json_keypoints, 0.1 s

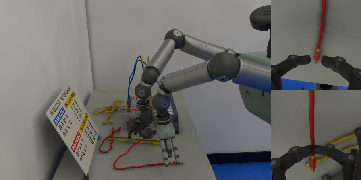R 588 -181 52, 0 0 -100, 61 -79 0, 0, tips 0 -14 130, 23 78 145, 0 3 132, -23 77 145. L 532 6 51, -10 8 -99, -19 -98 -6, 17, tips 0 18 129, 23 -102 129, 0 -16 130, -23 -103 129. Base. Camera 919 1177 726, -20 -93 -30, -97 23 -5
{"right": {"points": [587.5, -180.4, 172.5, 581.8, -172.8, 52.5, 594.1, -188.6, 52.5], "thumb": [0.0, -13.8, 130.3], "index": [23.0, 77.6, 145.5], "middle": [0.0, 2.8, 132.2], "ring": [-23.0, 77.1, 145.5]}, "left": {"points": [544.5, -2.8, 169.9, 528.4, -11.5, 49.9, 535.5, 24.4, 52.0], "thumb": [0.0, 18.2, 128.8], "index": [23.0, -102.2, 129.2], "middle": [0.0, -16.2, 130.3], "ring": [-23.0, -102.6, 129.2]}, "base": [0.0, 0.0, 0.000]}

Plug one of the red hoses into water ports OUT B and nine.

{"right": {"points": [587.4, -180.3, 172.7, 581.6, -172.6, 52.7, 594.1, -188.8, 52.8], "thumb": [0.0, -2.6, 123.1], "index": [23.0, 77.5, 145.5], "middle": [0.0, -13.4, 120.8], "ring": [-23.0, 76.8, 145.2]}, "left": {"points": [544.2, -7.0, 147.4, 528.7, -16.7, 27.4, 536.9, 19.5, 29.1], "thumb": [0.0, 18.3, 128.6], "index": [23.0, -101.8, 129.7], "middle": [0.0, -16.5, 130.2], "ring": [-23.0, -103.1, 129.1]}}
